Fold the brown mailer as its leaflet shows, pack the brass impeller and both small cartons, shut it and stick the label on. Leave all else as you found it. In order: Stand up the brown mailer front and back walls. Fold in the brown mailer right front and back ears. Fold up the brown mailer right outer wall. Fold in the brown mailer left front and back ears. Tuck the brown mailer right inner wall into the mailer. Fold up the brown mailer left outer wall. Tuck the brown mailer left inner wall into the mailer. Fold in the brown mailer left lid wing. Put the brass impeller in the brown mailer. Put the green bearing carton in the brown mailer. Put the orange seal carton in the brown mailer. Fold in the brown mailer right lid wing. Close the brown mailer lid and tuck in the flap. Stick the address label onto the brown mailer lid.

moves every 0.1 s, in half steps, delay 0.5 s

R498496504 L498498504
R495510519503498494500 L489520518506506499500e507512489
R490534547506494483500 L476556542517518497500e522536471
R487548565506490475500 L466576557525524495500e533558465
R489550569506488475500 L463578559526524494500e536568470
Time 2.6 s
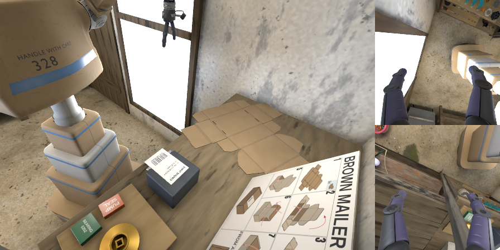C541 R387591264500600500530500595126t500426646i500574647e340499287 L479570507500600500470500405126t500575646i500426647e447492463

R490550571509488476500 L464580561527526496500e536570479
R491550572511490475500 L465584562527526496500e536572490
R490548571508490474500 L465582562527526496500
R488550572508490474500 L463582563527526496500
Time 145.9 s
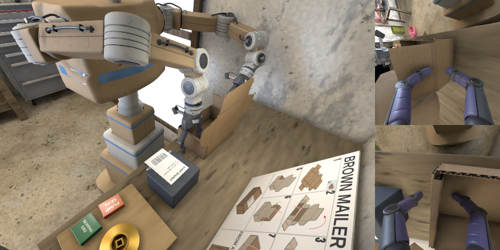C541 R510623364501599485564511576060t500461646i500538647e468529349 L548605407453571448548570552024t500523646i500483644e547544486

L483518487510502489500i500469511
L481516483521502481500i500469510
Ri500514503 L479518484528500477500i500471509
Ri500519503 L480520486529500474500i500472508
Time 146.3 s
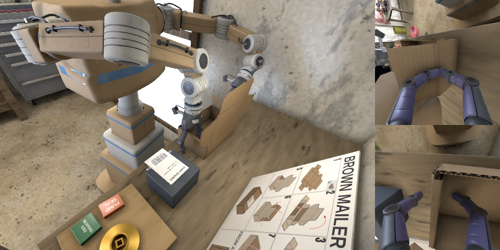C541 R510623364501599485564511576060t500461646i500538646e468529349 L546607405452571448547571552000t500513643i500498638e546545485

Ri500524503 L480522486529502474500i500473507
Ri500528503 L482524489529502474500i500478504
Ri500531503 L483528487529502474500i500480503e477480432
R499508505500500500500t500503500i500534502 L480532486529502474500e471484427
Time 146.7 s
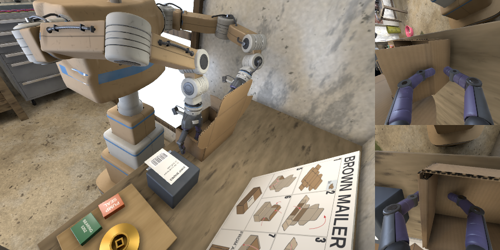C541 R509623363500599484564513576048t500461646i500526645e468529350 L546609404459579455553561558019t500521646i500486643e546542481

Rt500506500i500535502 L480536486530502471500i500483501e462492423
Rt500507500i500537501 L482526485528502472500i500482501e461490421
Rt500510500i500537501 L481520488518502483500i500482500e468494445
Rt500511499i500538500
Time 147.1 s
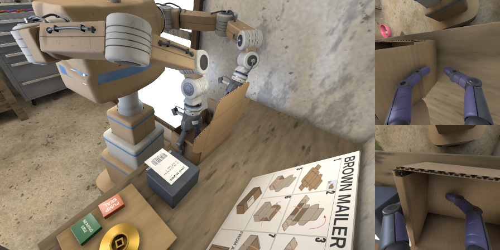C541 R509623362499598483564514576051t500458646i500525645e468530350 L545613403474592471562539568029t500521646i500475649e543537471

Rt500513499i500538500 L483506487508502493500i500484499
Rt500515499 Li500485498
Rt500516499
Rt500518499 Li500485498
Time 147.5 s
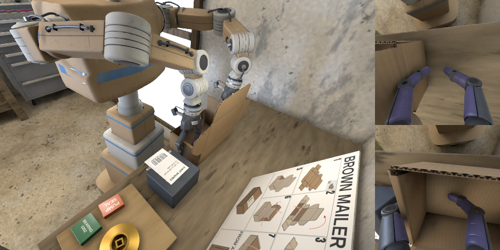C541 R508623362500599483564513575059t500454646i500530645e468529349 L545619403489599488566517573027t500521646i500478650e538535461

Rt500519498i500535499 Li500485499
Rt500519498 Lt500496500i500499500
Rt500520497 L484504488504502495500i500504500
Rt500521497 L487504494503502498500t500496500i500505500
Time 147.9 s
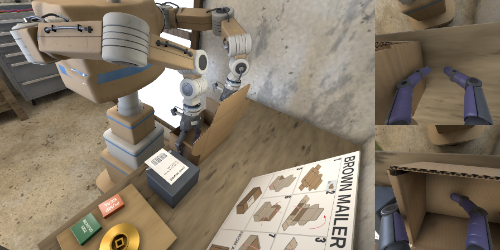C541 R508623362500599484565512575064t500454646i500535645e468529348 L545619403489599488566516573026t500521646i500479648e538535461

Rt500521497 L493506500t500496500i500505500
Rt500521497i500532500 L497508502503502498500t500496500i500504500
Rt500521496 L497506502500502500500t500496500i500504500
Ri500529500 L497502502498500501500t500496500i500503501
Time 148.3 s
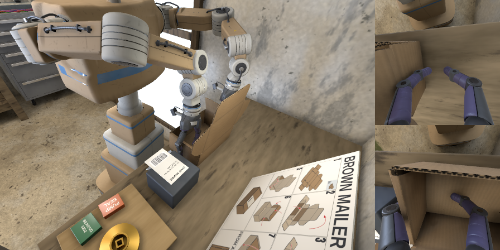C541 R508623361500599484565512575063t500456646i500536645e468529348 L545619403489599487566517573017t500518646i500484647e538535461

Ri500527500 L496502500497500502500t500496500i500502501
L496500500496500505500t500496500
Ri500523501 L496500500494502506500t500495500
Rt500515497i500521502 L497500499493502504500t500494500
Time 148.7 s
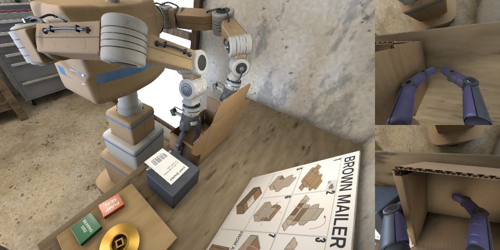C541 R508623361500599484564512575062t500461646i500540645e468529348 L545620403487598486566519572004t500514646i500493646e539536463

Rt500513497i500519502 L497498499494500506500t500493499
Rt500512497i500518502 L496498500494500506500t500495498i500503498
Ri500517502 Li500503499
Rt500511497i500516502 L498496501i500503498
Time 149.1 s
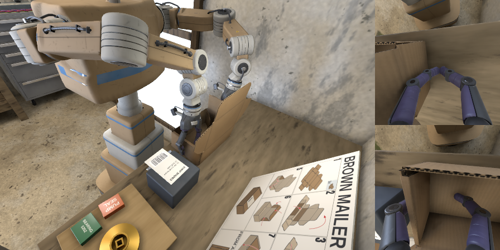C541 R509623362501599484564511576062t500465646i500543645e468529348 L545620403483597482565525572000t500511647i500498646e541537466

Ri500515502 Lt500495498i500504498
Rt500510497 Lt500496498
Ri500514503
Rt500510498i500513503
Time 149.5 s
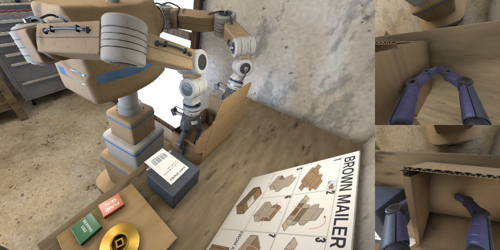C541 R509623362501599485564511576062t500465646i500543646e468529348 L545620403479595477564531570000t500509647i500496647e542539469

Rt500510498i500513503 Li500503498
Rt500510498i500513502 Lt500496498
Rt500510498i500512502
Rt500509498
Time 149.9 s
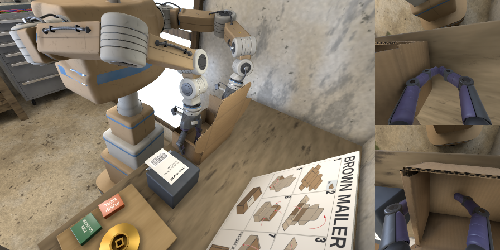C541 R509623362502599485564510576062t500464646i500542646e468529348 L545620403479595477564531570000t500509647i500497647e542538469

Ri500511502 Li500502498
hold
Ri500510502 Lt500497498
Rt500509499
Ri500509502 L495498499502500496500
L494500497512500488500
Ri500509502 L493504495519500482500i500501499
Ri500509502 L492508493523502480500
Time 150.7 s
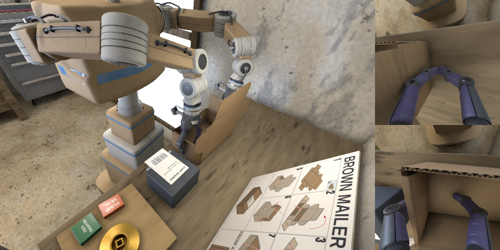C541 R509623362502599485564510576062t500462646i500541647e468529348 L545620403479595477564531570000t500510646i500497646e542538469

L488508491521502481500t500497498
Ri500509502 L487504489513500486500i500499499
L487504489508500493500
Rt500511498
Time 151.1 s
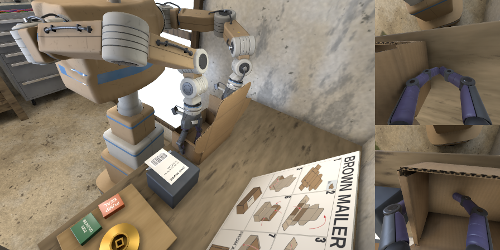C541 R509623363501599485564511576062t500461646i500539647e468529349 L546621404487598485566520573000t500511646i500499645e540537465

Ri500508502 L487502489504502495500t500496498i500497500
Li500496500
Rt500512498
L485500490506502494500
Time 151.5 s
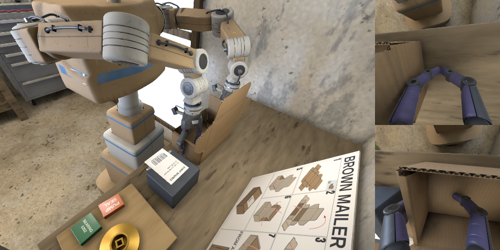C541 R509623363501599485564511576062t500460646i500539647e468529349 L546621404492599492566511574000t500513646i500500645e537536459

L485502490509502492500t500496498
L484504488513502490500i500495500e472492456
Ri500507503 L484506488515502486500e466492450
Rt500513498 L484506488514502487500t500497498e467494455
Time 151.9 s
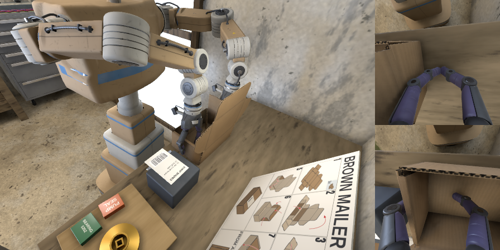C541 R509623363501599485564511576062t500460646i500539646e468529349 L546622404493599492567511574000t500513646i500501645e537536459

L484506488510502489500i500494500
Rt500515498
L484502488508502493500i500493501
Rt500517498 L487502489
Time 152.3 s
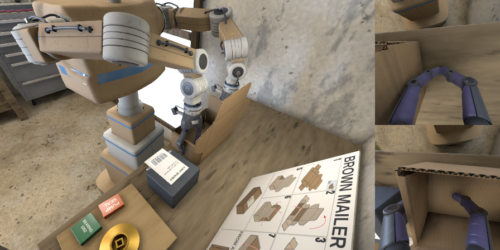C541 R509623362501599484564511576062t500460646i500538646e468529348 L546622404497600497567504574000t500514646i500501645e534534455

Ri500510503
Rt500518498 L485502490t500497499
Rt500519497 Li500492501
Ri500511503
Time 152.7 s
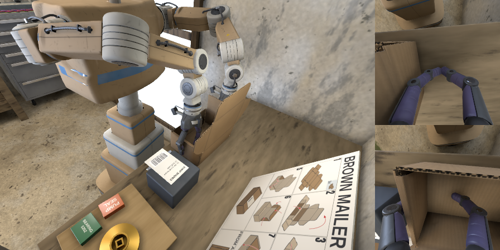C541 R509623362501599484564511576062t500458646i500537646e468529348 L546623404500600500567500574000t500514645i500502644e532534452

Rt500520497
Rt500521497
Rt500521496 Lt500498499
Rt500522496i500512502
L493494500502502499500t500500499i500489502
Rt500523496 L508478518494500506500t500512501i500475504
L526460536488498512500t500526501i500460504
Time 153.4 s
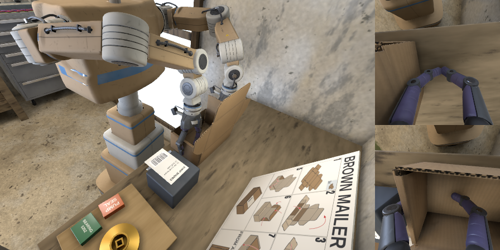C541 R509623362501599484564512576062t500458646i500537646e468529348 L546623404501600501567499574000t500515645i500502644e532534452

Rt500521496i500510503 L538452550485498514500t500528501i500461502
L540452553483498515500t500518500i500470499
Ri500505503 L542446552484498516500t500506500i500482498
Rt500514497i500502503 L540440549486500515500i500493499
Rt500513497i500501503 L543432549486500513500t500498500i500502500
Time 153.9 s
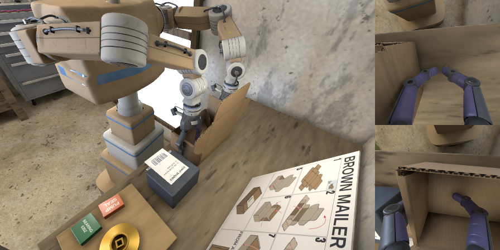C541 R509623362501599485564511576062t500464646i500542646e468529349 L549617409494600493567509574039t500531646i500476648e537531461

Rt500512497i500500503 L540428549486500513500i500506500e501464546
Rt500511497i500498503 L535426544486500515500t500498500i500506500e494458529
Rt500510497i500497502 L526438533488500512500i500504500
Rt500509497i500497502 L514466515i500503500
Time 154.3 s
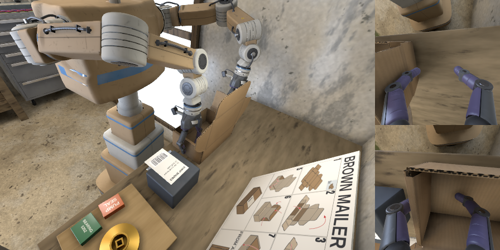C541 R509623362502599485564510576061t500467646i500545647e468529348 L557607418485597482564524573072t500543646i500453646e543527478

Ri500496502 Lt500499500
Rt500509498i500496502
Ri500495502 L496498500t500499500i500501500
Rt500509498i500494502 Lt500499500i500501500
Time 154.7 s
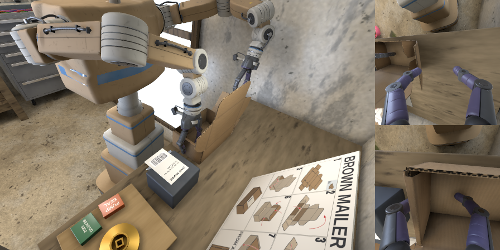C541 R509622363502599485564510576061t500465646i500543647e468529348 L565592427476593472562537570065t500541646i500459646e543519487

Rt500508499 Lt500499500
Ri500493503 L498498501i500501500
Rt500508499i500493502
Ri500492502
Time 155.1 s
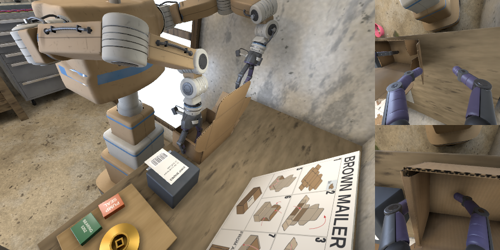C541 R510623363502599485564510576062t500464645i500542647e468529349 L565591427475593472561537570062t500540646i500461647e543518486

L496498500
Rt500508499i500492502
Ri500491502 L497502499
L496526498496500505500
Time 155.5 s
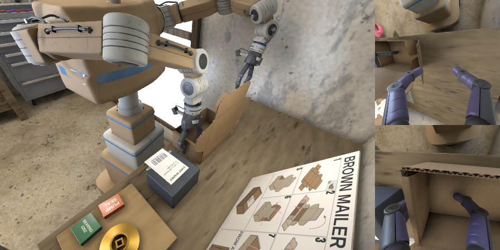C541 R510623363502599485564510576062t500462646i500541647e468529349 L566591428475593472561537570061t500539646i500461647e543518486

Ri500490502 L494552494492500507500
Rt500508499i500490501 L494566494491502508500
Ri500490501 L493560492489502509500
Ri500490501 L484524481492500507500
Ri500489501 L471482470495500503500
L460464459495500503500
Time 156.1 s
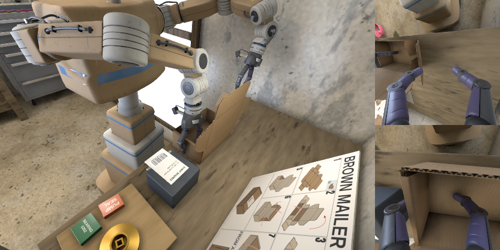C541 R510623363502599485564510576062t500462646i500540647e468529349 L565597427473591469560541568061t500539646i500462647e544523487

L454466453492500507500
L453476451490500511500
Ri500488500 L450484450486500513500
L451494452486500513500
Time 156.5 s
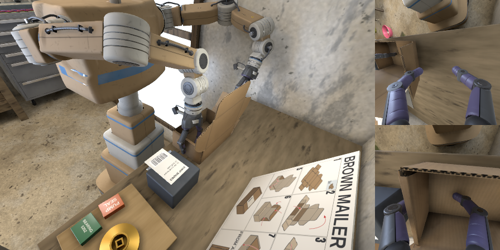C541 R510623363502599485564510576062t500461646i500540647e468529349 L563604424468588465559548566061t500539646i500462647e545529488

L455500455486500513500
L459506457485500511500
Rt500509498i500487500 L462512462487500510500
L467520468490500511500
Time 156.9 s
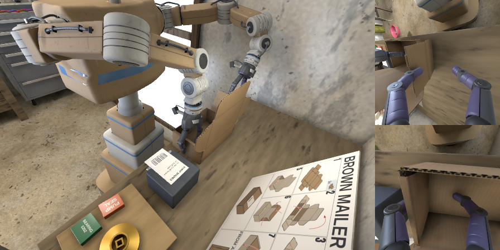C541 R510623363502599485564510576062t500461646i500540647e468529349 L554598413463583459556555562060t500539646i500462647e546530487

L471528470491500508500
Ri500487501 L475534477
L481534483
L487524489
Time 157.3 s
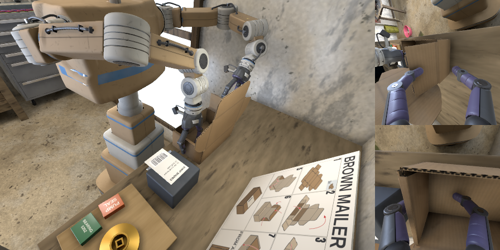C541 R510623363502599485564511576062t500461646i500540646e468529349 L544598403456576451551566556060t500539646i500462646e546537486

hold
Rt500508499i500491501
hold
Ri500493502 Lt500495500i500505500
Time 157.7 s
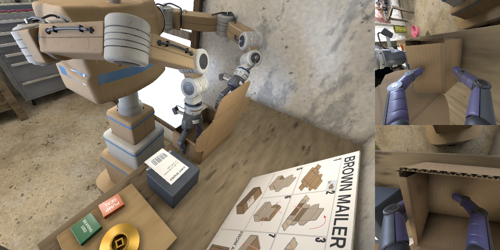C541 R510623363501599485564511576059t500462646i500537646e468529349 L539605398453571447547571552062t500539646i500461646e546544484

Rt500508500i500495502 L498502501502500499500t500488500i500512500
Ri500496502 L499504503505500497500t500488500
Ri500498502 L499504503506498494500t500488500i500512500
Ri500499502 L498504501506498494500t500501500i500512500
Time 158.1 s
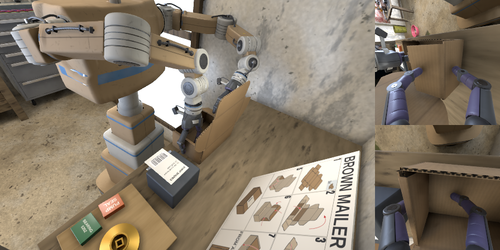C541 R510623363501599484564511576056t500462646i500534646e468529350 L538607397453571447547571552062t500539646i500461646e546544483

Ri500501502 L498504501504500495500i500512500
Rt500507499i500502502 L498504501506500494500t500494498i500508498
Rt500506499i500503502 L499506503509500492500e496482486
Ri500504502 L498506501511500491500
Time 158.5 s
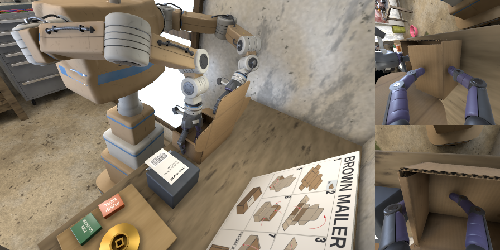C541 R510623363501599484564512576053t500462646i500532646e468529350 L539608397455573449549568555042t500527647i500468647e546544483

Ri500505502 L496506500512500488500
Ri500506502 L496506500512500488500t500495499i500507498
Rt500505500i500506503 L497508499515500486500
Rt500504500i500507503 L496512498519500482500t500497500i500508499
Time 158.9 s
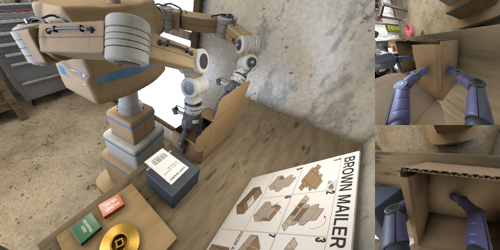C541 R510623363501599484564512576053t500463646i500533646e468529350 L539609398458577452551564558035t500525645i500473647e546542481

Ri500508503 L493516495523500480500
Ri500509503 L492518493525500479500i500507499
Rt500503500i500510503 L492522493525500479500
Ri500511503 L493524495524500477500
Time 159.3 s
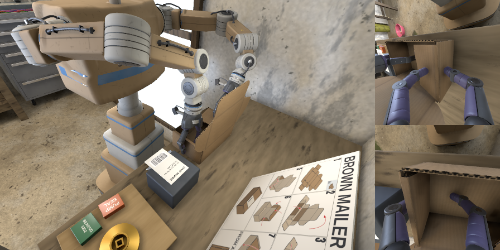C541 R510623363501599484564512576054t500463646i500534646e468529350 L539611398464584460556554563029t500520644i500474646e545538477

Ri500512503 L493526495524500477500t500496499i500507499
Rt500502499i500513503 L493524495525500479500t500495499i500508499
Ri500514503 L494514497517500485500t500494498i500508498
Lt500492498i500508498
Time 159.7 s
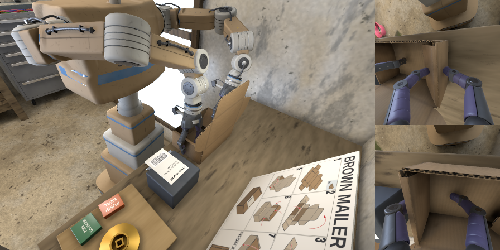C541 R510623363501599484564512576054t500463646i500534646e468529350 L539615397478594475562533571026t500519645i500477645e540534466

Rt500501500i500515503 Lt500490497i500508498
Ri500516503 Li500509498
Ri500517503 L497500499t500490497i500511497
Ri500518502 L498500501497502502500t500489496i500512496
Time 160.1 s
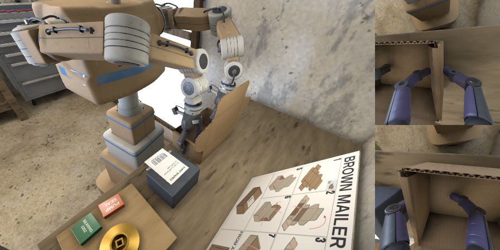C541 R509623363501599484564512576055t500463646i500534646e468529350 L538620397491599491566512574021t500519645i500481645e533533454

Rt500501499i500519502 L500500504t500488496i500514496
Ri500519502 L504500507497500502500t500487496i500516495
Rt500499500i500520502 L505500509496500505500t500487495i500518494
Ri500520502 L504500507494500506500i500521492
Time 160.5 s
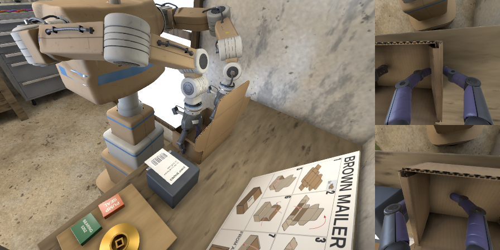C541 R510623363501599484564512576055t500462646i500534646e468529350 L539620397492599492566512574019t500517645i500481645e533533453

Ri500520502 L503500505492498507500t500488495i500523491
Ri500521502 L501500506492500507500i500525490
L501500506492500507500t500487494i500526489
Ri500522501 L503500505492500507500t500486494i500527488
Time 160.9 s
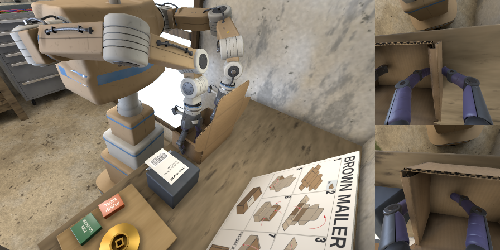C541 R509623363501599484564512576056t500463645i500535646e468529350 L539620398490599489566515574019t500514645i500479646e535534456

Ri500523501 L503500505492500507500i500528487
L501500506492500507500t500486493i500530486
Ri500524501 L501500506492500507500
L500498504494500506500t500485493i500532485
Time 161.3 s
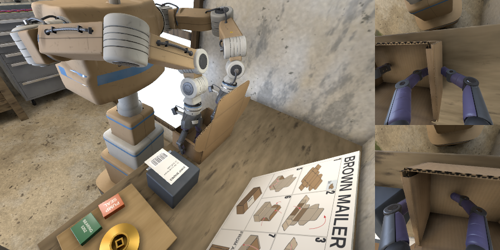C541 R509623363501599484564512576057t500462646i500535646e468529350 L539620398485597483565522573018t500513644i500479646e538535460

Ri500524501 Lt500485493i500533484
Ri500525501 L499498503t500483492i500534483
Lt500482491i500533482
Ri500526501 Lt500480491i500532483
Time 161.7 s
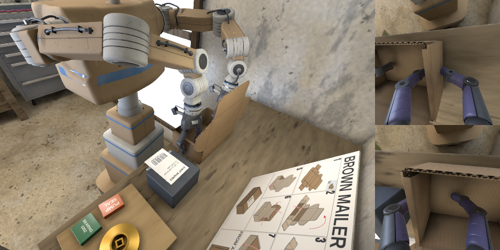C541 R509623363501599484564512576057t500462646i500536646e468529350 L539620398481596478564529571017t500512643i500479646e540537464

Lt500480490i500526486
Ri500527501 Lt500479490i500527485
Lt500482491i500525487
Ri500528500 L497498499500500500500t500485493i500522489
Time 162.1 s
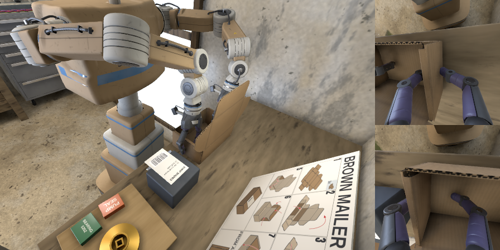C541 R509623363501599484564512576057t500462646i500536646e468529350 L540620398480595477563530571004t500510643i500489643e540537465

L496500498508500493500t500487494i500519491
L494502497517500485500t500489495i500517493
Ri500529500 L494506497521500481500t500490496i500515494
L494508497521500481500i500514494
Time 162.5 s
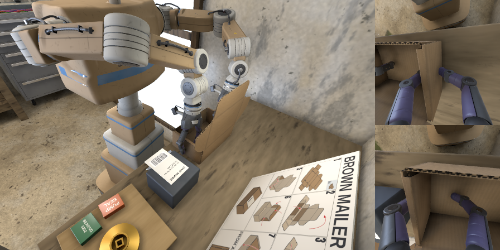C541 R509623363501599484564512576057t500462646i500536646e468529350 L540620398480595477563530571004t500509643i500488644e540537465

L494508497514500487500t500491496i500513495
Li500512495
Lt500492497i500511496
hold
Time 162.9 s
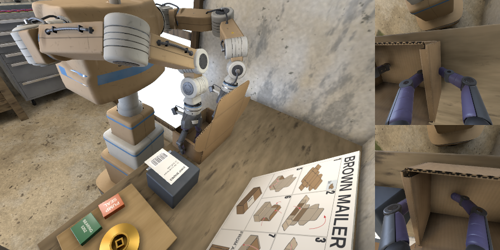C541 R509623363501599484564512576058t500462646i500536646e468529350 L540620398489599488565517574004t500509643i500488644e536535457

L497506499t500493497i500508497
L497502499502500499500t500497499i500503499
Ri500529500 L497498499502500496500t500501500i500499500
L497492499502500496500t500503500i500497500
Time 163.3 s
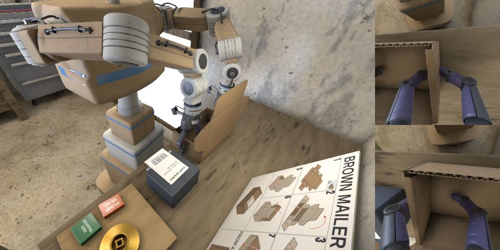C541 R509623362501599484564512576058t500462646i500537646e468529350 L540621398494600493566509575004t500509644i500489644e533534453

L498484501t500504500i500495500
L499452503498500504500t500519501i500482502
L500418504491502508500t500531501i500475502e510446529
L503414510486504508500t500524501e514440540
L504426514488508507500i500487501e512450540
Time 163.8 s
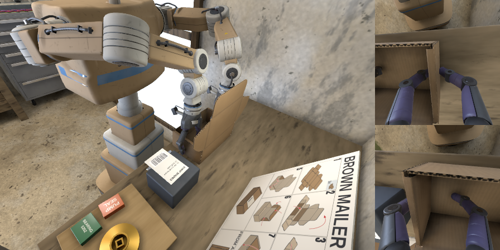C541 R509623362501599484564512576058t500462646i500537646e468529349 L540620398496600495566507575007t500511644i500488644e532533452

L507450519490518499500
L511472523494528490500i500497500
L512482525495532487500
L512486528495530487500i500499500
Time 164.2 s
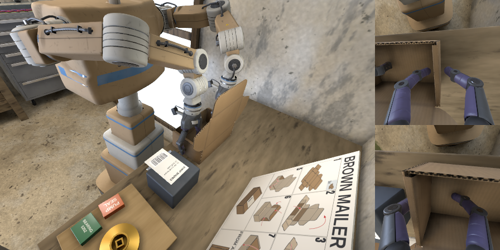C541 R509623362501599484564512576059t500462646i500537646e468529350 L540608398493599491567512574048t500534646i500470646e534524458

Ri500529500 L513488530495530487500
L512488528494532485500
L511488526494532485500
L512488528495530484500
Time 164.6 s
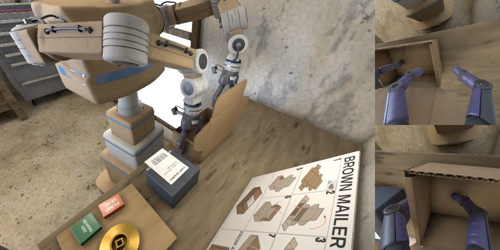C541 R509623362501599484564512576059t500462646i500537646e468529349 L542599402494599485578514561063t500541646i500461646e536517466

L513488527495530484500
L513488527495532487500
L514488524495532487500
L514490520495530487500
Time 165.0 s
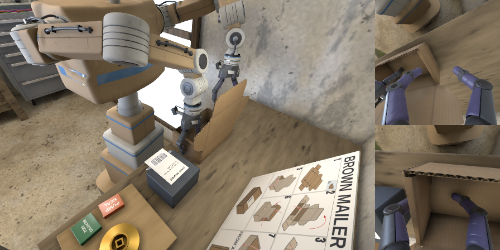C541 R509623362501599484564512576059t500462646i500537646e468529349 L545596408501598481591506540064t500541646i500460646e538514475

L518494511494530490500
Ri500530499 L522494501494534494500
L524496493496534498500
L523498489496534498500
